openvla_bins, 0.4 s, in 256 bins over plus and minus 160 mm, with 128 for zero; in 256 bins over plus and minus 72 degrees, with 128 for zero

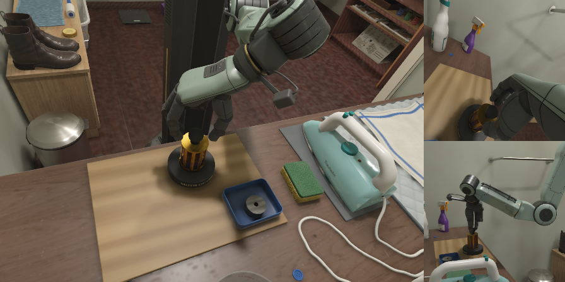R -31 -19 542, -15 65 74, -99 -15 -7, 50, tips 19 21 149, 31 90 150, 8 90 150, -13 48 77. Camera 532, 15 -65 -74

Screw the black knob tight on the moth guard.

128 127 126 128 127 127 111 129 129 128 127 128 128 128 128 128 128 128 129
